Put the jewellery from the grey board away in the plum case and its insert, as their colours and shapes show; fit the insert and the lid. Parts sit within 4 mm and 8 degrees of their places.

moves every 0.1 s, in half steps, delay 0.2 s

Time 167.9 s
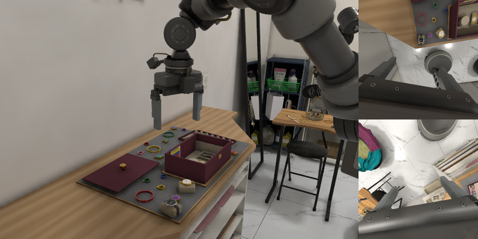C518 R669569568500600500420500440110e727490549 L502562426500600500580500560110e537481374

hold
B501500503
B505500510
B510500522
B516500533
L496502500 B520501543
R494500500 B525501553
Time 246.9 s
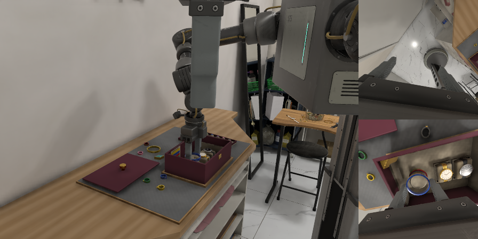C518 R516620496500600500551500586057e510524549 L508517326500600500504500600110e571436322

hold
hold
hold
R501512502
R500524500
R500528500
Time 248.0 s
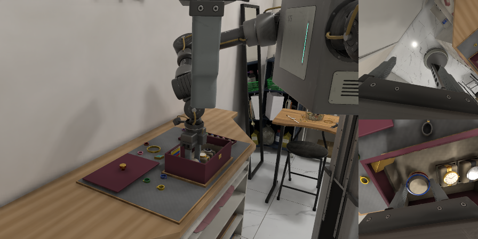C518 R516626495500600500551500586057e511528549 L508517326500600500504500600110e571436322

R500506500
R500506500
hold
hold
hold
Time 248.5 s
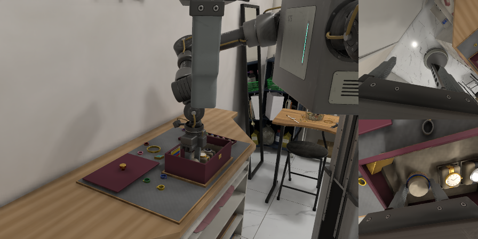C518 R516628495500600500551500586057e512530549 L508517326500600500504500600110e571436322

R500500500500500500516
hold
hold
hold
hold
hold
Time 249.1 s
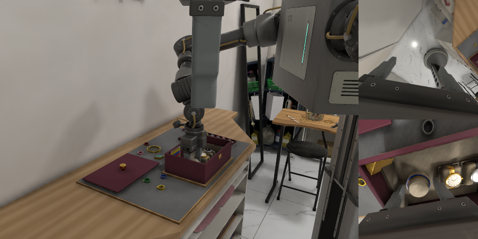C518 R516629495500600500551500586073e512530549 L508517326500600500504500600110e571436322

R501496502
R501488502
R501468502
R498442501
R488424513
R472420532
R450436560
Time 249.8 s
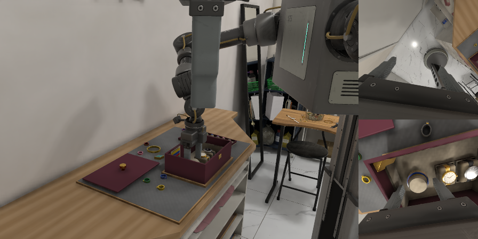C518 R516622496500600500551500586073e511526550 L508517326500600500504500600110e571436322

R430462585e526448569
R416486601
R410500607
R410518607
R410542605
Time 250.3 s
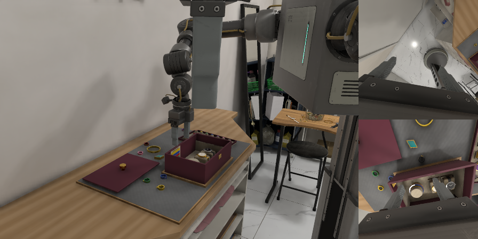C518 R503609511500600500551500586073e515512564 L508517326500600500504500600110e571436322

R416564599
R423578590
R443570569
R467548543
R485524516
